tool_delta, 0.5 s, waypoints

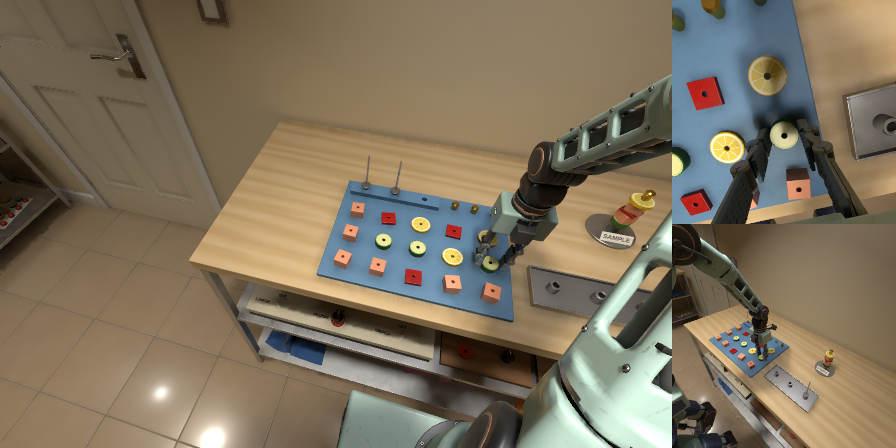R 353 620 395, 0 100 0, 97 0 -26, 39. Base. Camera 659, 0 78 63, 100 0 0

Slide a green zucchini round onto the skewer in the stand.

R499539466500500500498 B500500500
